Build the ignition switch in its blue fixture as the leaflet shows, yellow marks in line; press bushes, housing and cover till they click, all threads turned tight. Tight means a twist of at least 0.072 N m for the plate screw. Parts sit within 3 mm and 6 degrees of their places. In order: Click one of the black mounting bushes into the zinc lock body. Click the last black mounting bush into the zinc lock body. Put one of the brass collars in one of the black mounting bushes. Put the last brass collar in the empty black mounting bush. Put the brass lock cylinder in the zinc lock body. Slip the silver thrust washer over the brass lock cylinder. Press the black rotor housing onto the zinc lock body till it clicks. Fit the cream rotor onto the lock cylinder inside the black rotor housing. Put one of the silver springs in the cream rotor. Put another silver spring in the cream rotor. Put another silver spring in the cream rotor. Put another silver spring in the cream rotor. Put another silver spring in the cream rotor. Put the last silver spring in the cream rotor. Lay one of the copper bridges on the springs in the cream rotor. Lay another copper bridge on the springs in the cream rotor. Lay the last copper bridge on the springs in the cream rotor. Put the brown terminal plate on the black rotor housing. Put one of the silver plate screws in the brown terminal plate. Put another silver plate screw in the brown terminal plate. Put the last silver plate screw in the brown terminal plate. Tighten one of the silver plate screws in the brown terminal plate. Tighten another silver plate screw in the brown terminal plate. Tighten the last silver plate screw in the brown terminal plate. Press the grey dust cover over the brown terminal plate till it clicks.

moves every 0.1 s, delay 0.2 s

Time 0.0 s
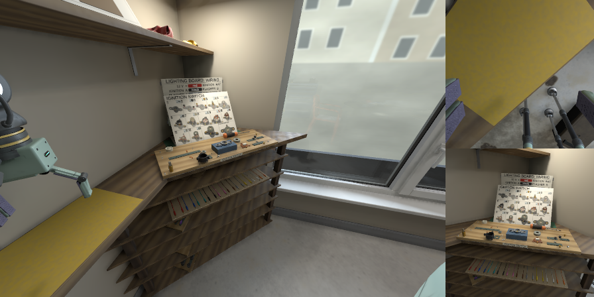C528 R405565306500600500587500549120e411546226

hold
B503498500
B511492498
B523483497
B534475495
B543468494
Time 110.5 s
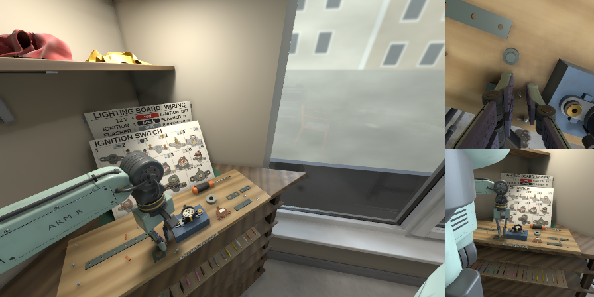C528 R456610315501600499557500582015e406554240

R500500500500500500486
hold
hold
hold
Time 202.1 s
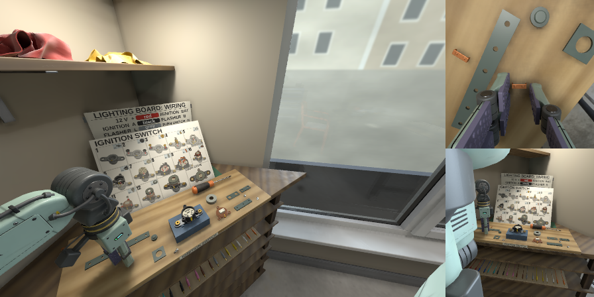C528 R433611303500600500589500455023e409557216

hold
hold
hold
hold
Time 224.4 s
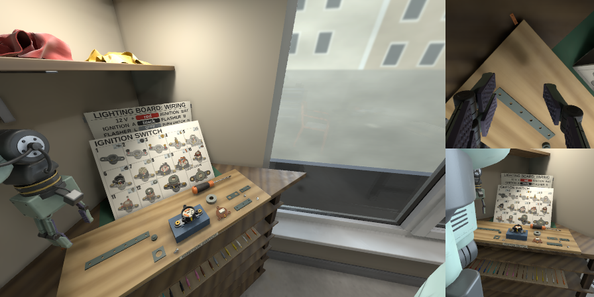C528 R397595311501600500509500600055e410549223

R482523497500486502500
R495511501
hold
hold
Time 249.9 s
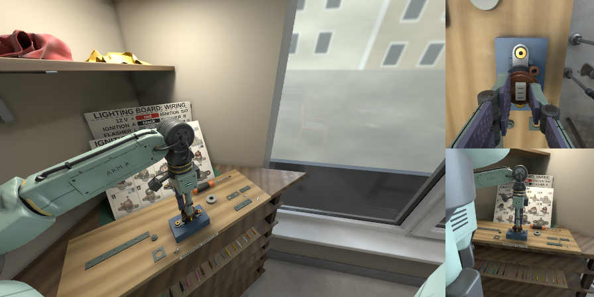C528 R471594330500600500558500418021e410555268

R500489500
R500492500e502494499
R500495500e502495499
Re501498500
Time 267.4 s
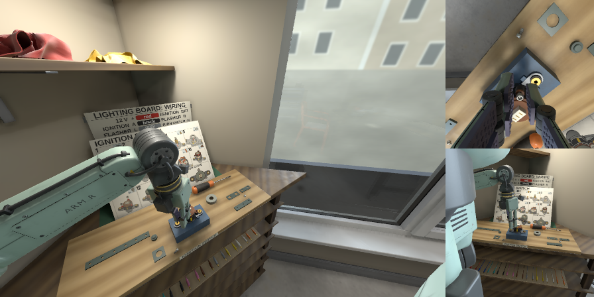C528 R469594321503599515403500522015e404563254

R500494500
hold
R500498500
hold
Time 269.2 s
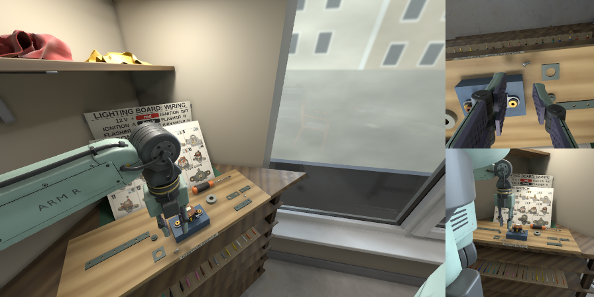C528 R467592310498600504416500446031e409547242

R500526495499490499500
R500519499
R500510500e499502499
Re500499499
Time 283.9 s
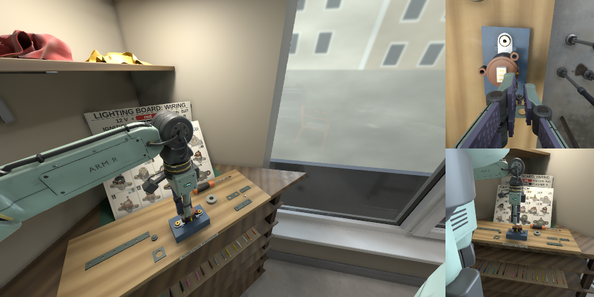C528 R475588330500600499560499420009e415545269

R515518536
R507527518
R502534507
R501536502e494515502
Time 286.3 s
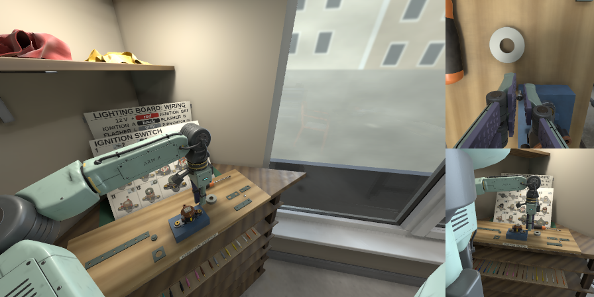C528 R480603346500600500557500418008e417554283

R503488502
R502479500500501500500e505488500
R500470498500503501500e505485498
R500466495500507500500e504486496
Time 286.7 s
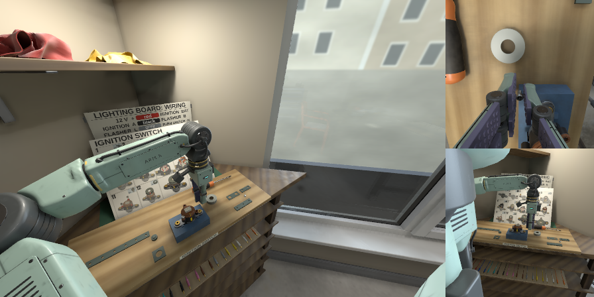C528 R481600347500600500557500418008e418552283

R500473487500519500500e499496495
R499483478500532500500e494500489
R498492472500541500500e490508487
R498498470499544500500e488515490
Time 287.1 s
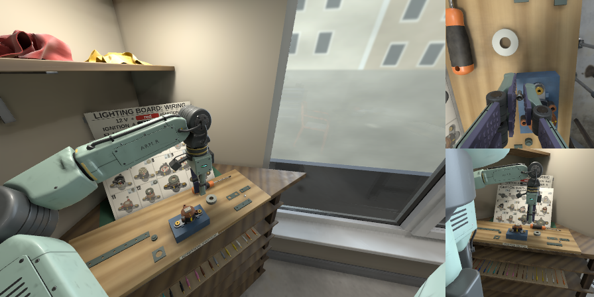C528 R481589345500600500547500412008e419549282

R498504473499539500500e489516491
R499508479499531501500e491505487
R500511487500519500500e495501489
R500511495e497501494
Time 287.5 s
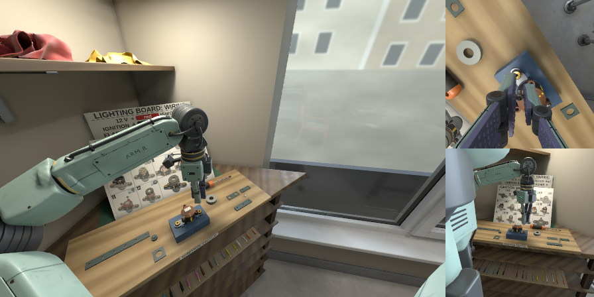C528 R480587333500600500491500400008e414553277

R500509499499502500500
hold
hold
hold
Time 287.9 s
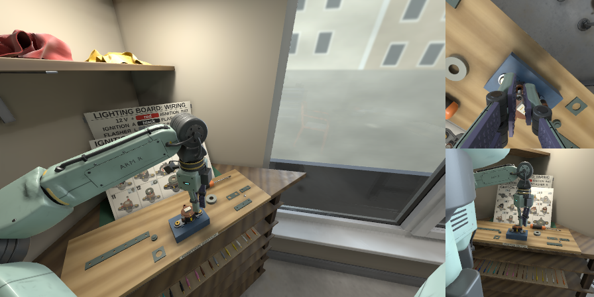C528 R480591330500600500474500403008e413554274

hold
R501501500502500505500
R502502500503500511500
R503503499503500512500
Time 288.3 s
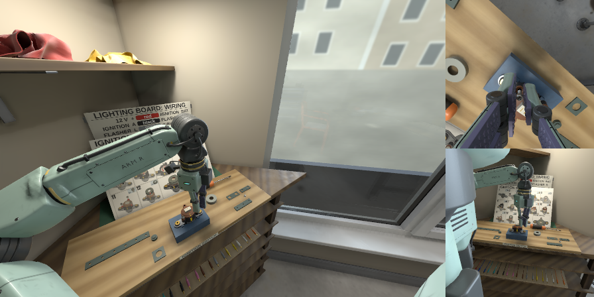C528 R480591330500600500474500404008e413554274

R502503499
R500503500
R499503500
R500504500
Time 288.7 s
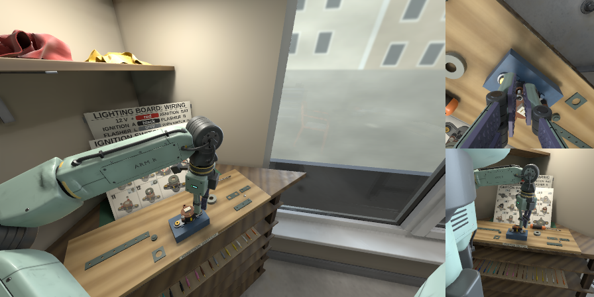C528 R481593329487599503474500404008e416549277

hold
R500502500
hold
hold
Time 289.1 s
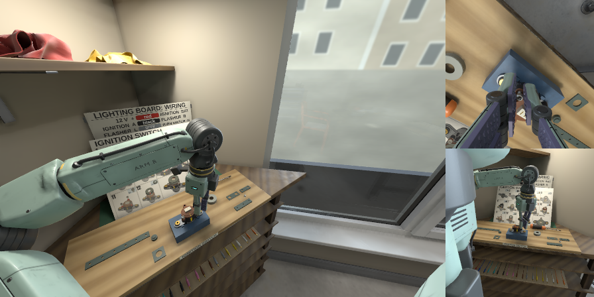C528 R481594329487599503474500404008e416549277

hold
R500500500500500500506
hold
hold
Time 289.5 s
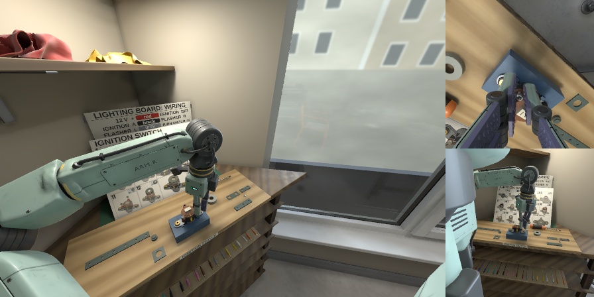C528 R481594329487599503474500404008e415550277

hold
hold
R500497500
R500494500
R500493500
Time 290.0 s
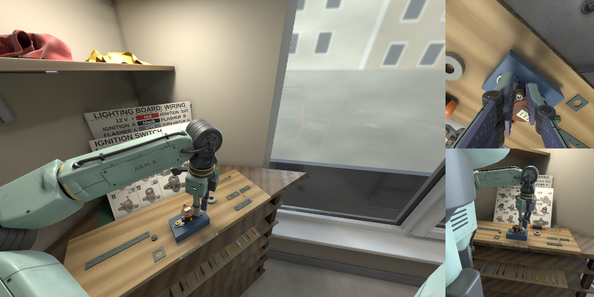C528 R481594329487599503474500404014e415550277

R500494500
R500496500
R500497500
hold
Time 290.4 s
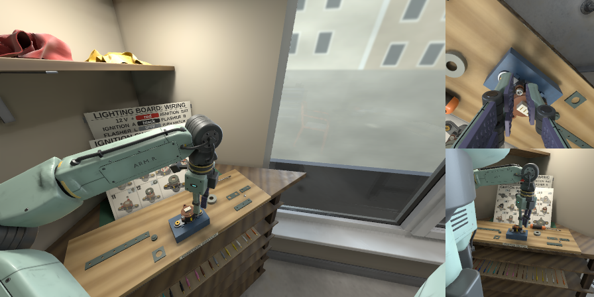C528 R481591329487599503474500404014e416549277

hold
hold
R503497502500501500500
R508494506500505500516
R520494515500513498500e512498520
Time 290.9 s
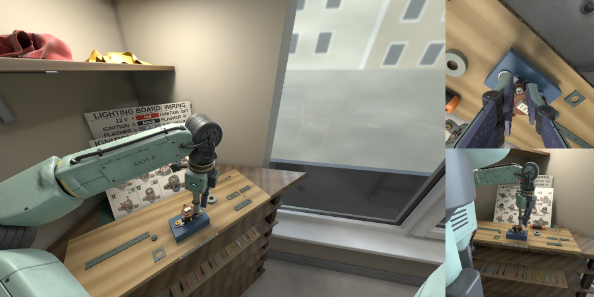C528 R481591330487599503474500404014e416549277

R533497525499521497500e518502533
R543502532498528497500e525507544
R547507535498531497500e529512548
R548516537498532496500e532518548
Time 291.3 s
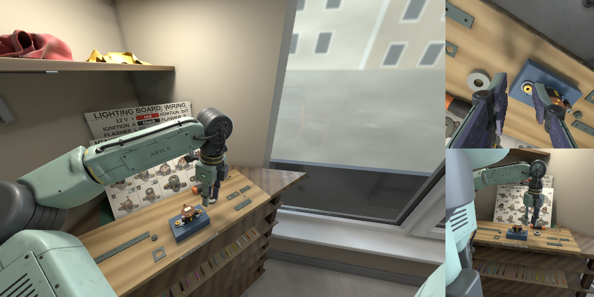C528 R490589337491599504453500411030e420548285

R548524536498532496500e533522545
R549531536497533497500e536525543
R546532534498531498500e537524538
R536527527498524498500e530520528
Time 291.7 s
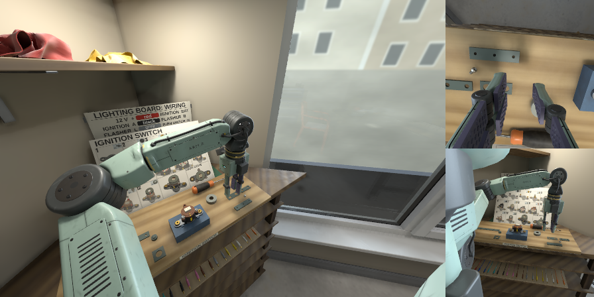C528 R510596352497600502419499441030e434555304

R525520519499517498500
R513511510500509499500
hold
hold
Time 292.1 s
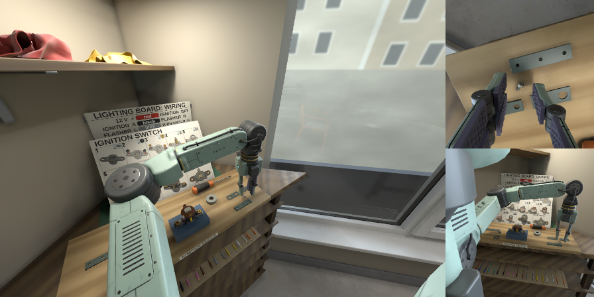C528 R523606362500600499405499469030e447563317

hold
R500504501501499500500
R501509501
R501510501501500500500
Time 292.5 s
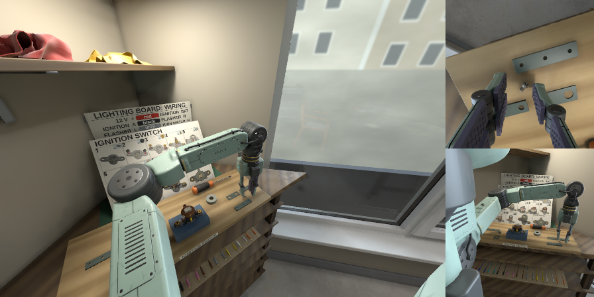C528 R524606362500600500405500469030e447563318

R501509500501500500500
R500506500
R500504500
R503501502
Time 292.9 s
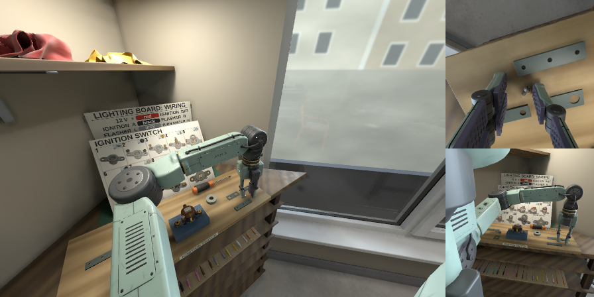C528 R524610362500600501405500469030e447565318

R507500503
R509500503
R508500502
R506500502
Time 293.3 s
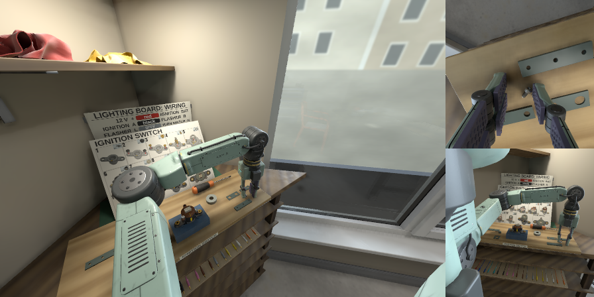C528 R526611363500600501405500469030e448566319

R506500502
R507500502e506496502
R507500502
R507500503
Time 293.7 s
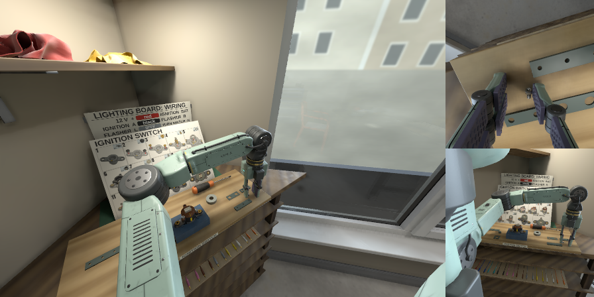C528 R529611364500600501405500469030e451566320

R507500503
R507500502
R507500502
R507500502
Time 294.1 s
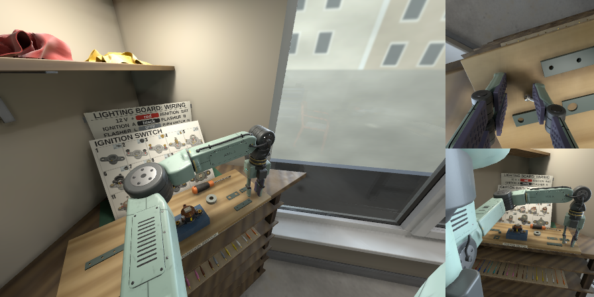C528 R532611365500600501405500469030e453565321

R507500502
R506500502
hold
hold
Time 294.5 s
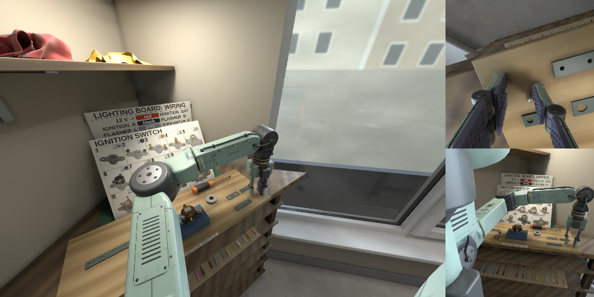C528 R534611366500600501405500469030e456565322

R499500500
R499498499
R499496499
R499493500
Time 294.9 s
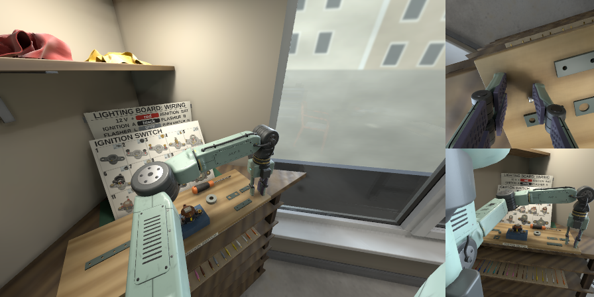C528 R535611366500600501405500469030e457565323

R499491500
R500489500
R500489500
R500493500
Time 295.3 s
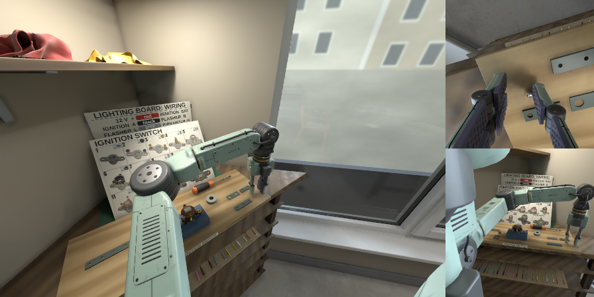C528 R534608366500600501405500469030e457564322

hold
hold
R496499502499501500500
R492499504499502500500e496498498
R492501505499503500500e496499498
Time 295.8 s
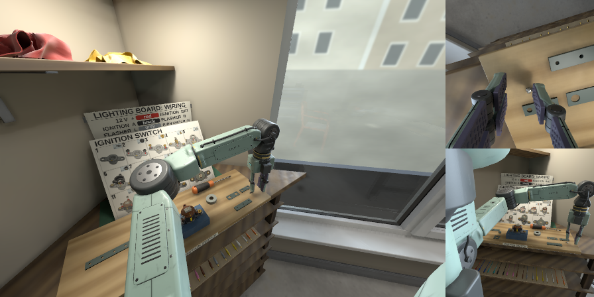C528 R534605366500600501405500469030e457563322

R494505503
hold
hold
hold
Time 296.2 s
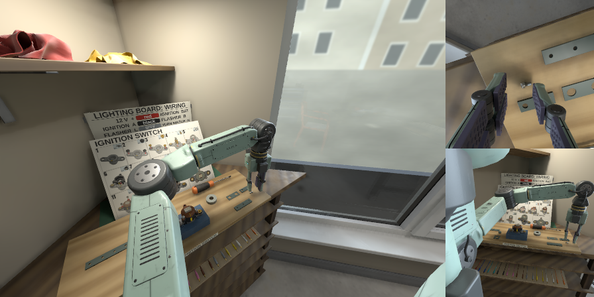C528 R532606367500600500404500472030e456563322

R499501500
R498502500501500499500
R498505500
R499507500
R499509500
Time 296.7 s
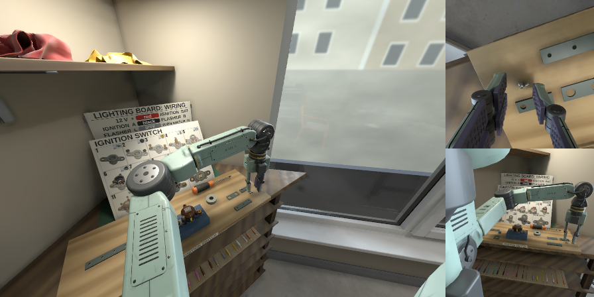C528 R531607367500600501404500472030e455564321

R499508500
R500506500
R501504501
R503502501
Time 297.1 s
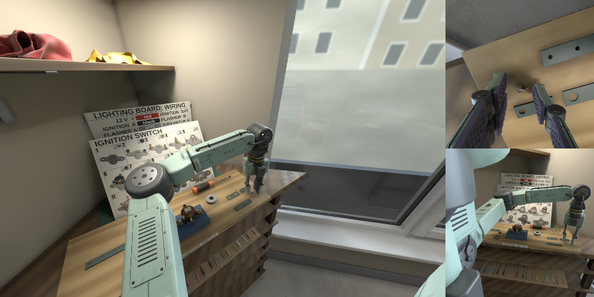C528 R530610367501600501404501472030e454566321

R505500502
R507500502
R507500502
R507500502
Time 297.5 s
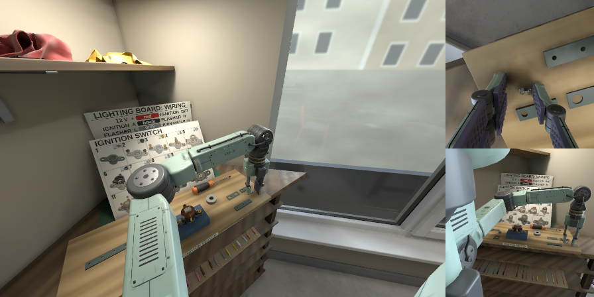C528 R532611368501600501404501472030e455566322

R507500502
R507501502
R505501502
R502502501e501498500
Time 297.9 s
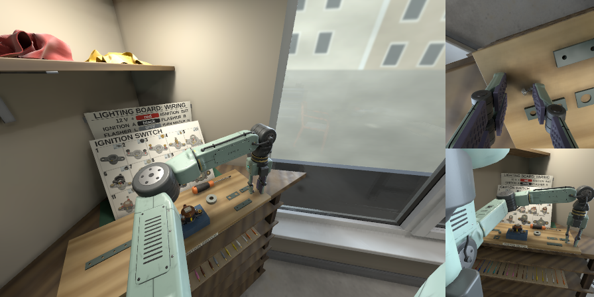C528 R534610368500600501404500472031e457566323

R500502500e499497499
R499501500
R498498500
R499494500
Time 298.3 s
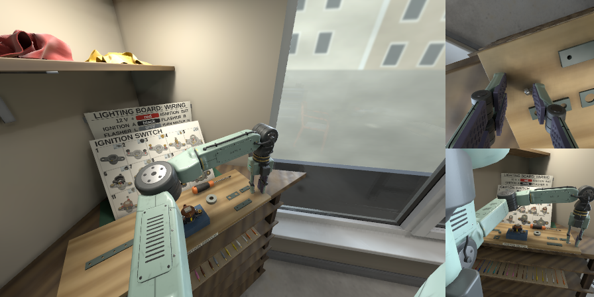C528 R535610369500600501404500472031e459565323

R499490500
R500489500
R500490500
R500493500
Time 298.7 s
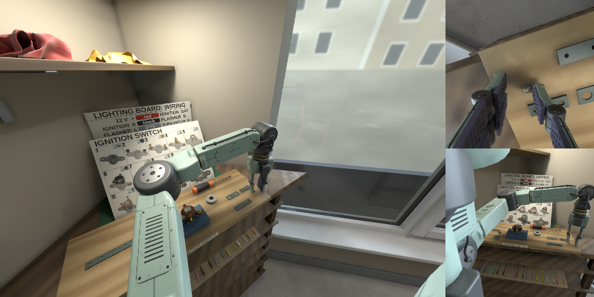C528 R535608369501600501404501472030e458564323

hold
hold
R500500500
R500500500500498500488
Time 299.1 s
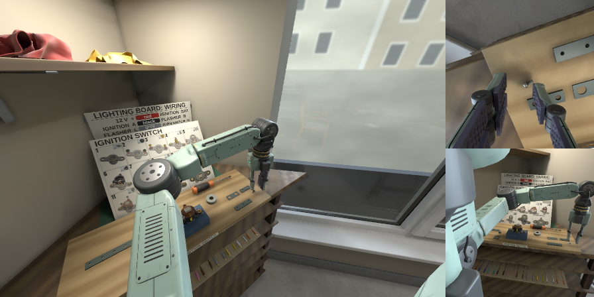C528 R535605369501600501404501472030e459563323

R500498500500491500500
R500496500500481500500e500493498
R500496501500468500500e500490497
R499498501500458500500e501491498
R499500501499452500500
